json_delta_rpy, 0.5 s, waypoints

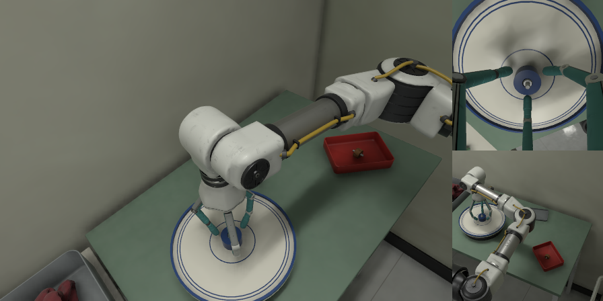R 585 117 79, -1 1 -100, -88 -47 1, 57, tips 0 -35 199, 30 18 199, -30 17 199. Base. Camera 321 304 667, 55 -44 -71, -70 -70 -11

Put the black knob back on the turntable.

{"arm": {"position": {"x": 29.5, "y": -57.9, "z": 40.8}, "rotation": {"roll": 0.0, "pitch": -0.1, "yaw": 0.0}, "grip": 0.28, "thumb": {"thumb_x": 0.0, "thumb_y": 3.8, "thumb_z": 0.4}, "index": {"index_x": -2.0, "index_y": -1.2, "index_z": 0.0}, "middle": {"middle_x": 3.5, "middle_y": -2.0, "middle_z": 0.7}}, "base": {"forward": 0.1, "left": 0.1, "turn_left": 0.0}}
